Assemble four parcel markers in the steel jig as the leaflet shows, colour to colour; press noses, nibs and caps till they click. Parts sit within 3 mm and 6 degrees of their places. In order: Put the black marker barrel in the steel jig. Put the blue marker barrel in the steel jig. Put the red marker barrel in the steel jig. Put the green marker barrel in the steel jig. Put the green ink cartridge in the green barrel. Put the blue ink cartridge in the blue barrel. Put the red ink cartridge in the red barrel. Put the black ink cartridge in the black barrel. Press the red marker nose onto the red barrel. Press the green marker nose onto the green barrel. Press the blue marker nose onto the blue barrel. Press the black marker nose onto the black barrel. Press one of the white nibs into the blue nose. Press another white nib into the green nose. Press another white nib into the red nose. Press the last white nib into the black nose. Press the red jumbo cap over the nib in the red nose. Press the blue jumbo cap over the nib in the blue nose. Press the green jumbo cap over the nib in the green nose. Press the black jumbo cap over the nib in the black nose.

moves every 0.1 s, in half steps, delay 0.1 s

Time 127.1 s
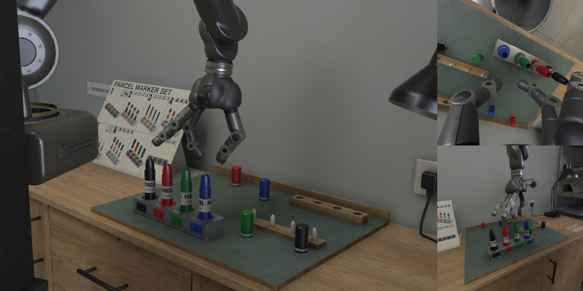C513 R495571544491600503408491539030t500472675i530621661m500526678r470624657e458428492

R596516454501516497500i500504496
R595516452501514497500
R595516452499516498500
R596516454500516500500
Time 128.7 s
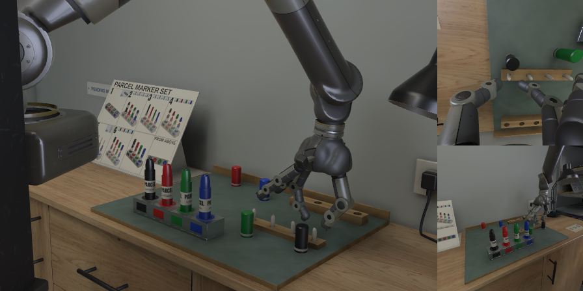C513 R548597517493600506428491569030t500472675i530625656m500526678r470624657e492456485

hold
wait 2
R498514501t500504500m500496500
R499528503
R501530502m500496500
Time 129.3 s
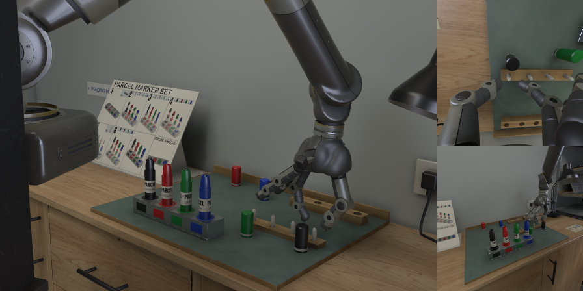C513 R548598518494600506428491569029t500473675i530625656m500525678r470624657e492456485

R500522500t500504500m500496500
R499512498t500504500m500496500
Rm500496500
Rt500504500m500496500
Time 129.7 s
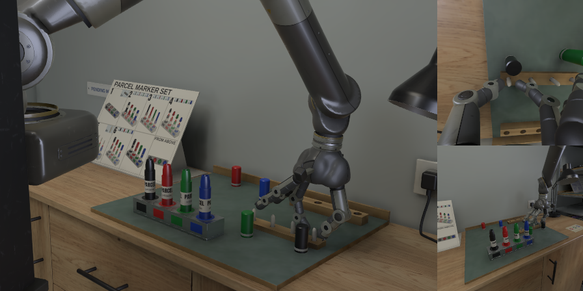C513 R548604518493600506428491569020t500477675i530625656m500520678r470624657e495460486

Rt500504500m500496500
Rm500496500
Rt500504500m500496500
Rt500504500m500496500
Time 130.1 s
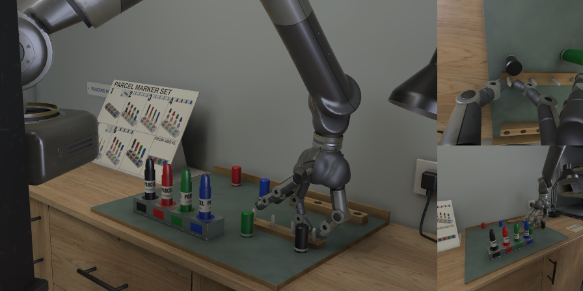C513 R548604518493600506428491569010t500482675i530625656m500515678r470624657e494460486

Rm500496500
Rt500505498i500498501m500490496r500499501
Rt500520490i500495504m500468482r500496504
R500498500t500533481i500493506m500451465r500493506
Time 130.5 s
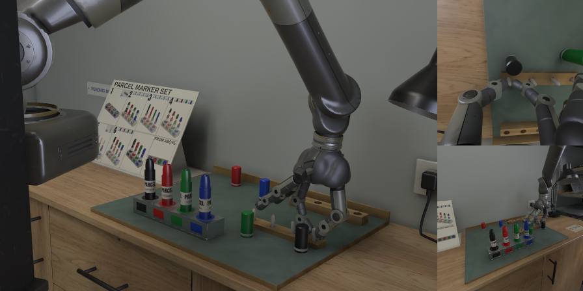C513 R548604518493600506428491569004t500484675i530623658m500512677r470624658e494460486

R500484500t500536477i500492506m500448459r500492507e491488509
R498464501t500536477i500492506r500490507e481474507
R488436504t500536478i500492506m500448460r500493505e470456497
R476418505i500492505r500494504e455442491
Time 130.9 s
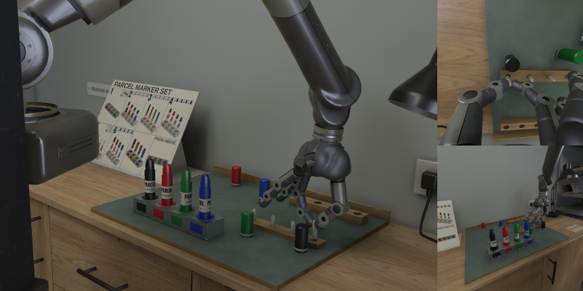C513 R547596518494600506428491569002t500486674i530614665m500511677r470612667e490454486

R452416511t500535479i500492505r500492505e444432495
R428426516i500492505e436432498
R412442522498500501500i500492505r500493504e434438502
R403458522i500492505r500495503
